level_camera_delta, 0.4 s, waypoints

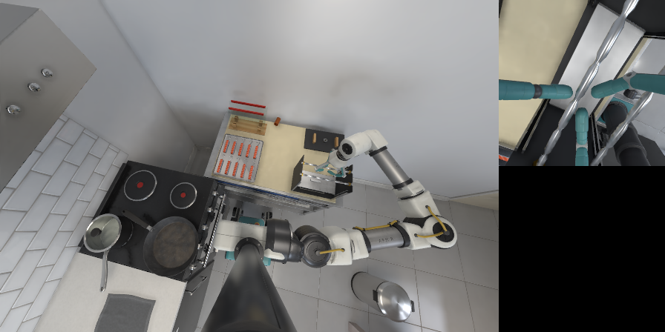R 402 859 305, 1 100 0, -27 0 -96, 24, tips 0 -19 167, 16 9 167, -16 9 167. Camera 1043, -1 93 36, 100 1 0

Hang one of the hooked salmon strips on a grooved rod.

R500425500500500500499t500500500i500500500m500500500
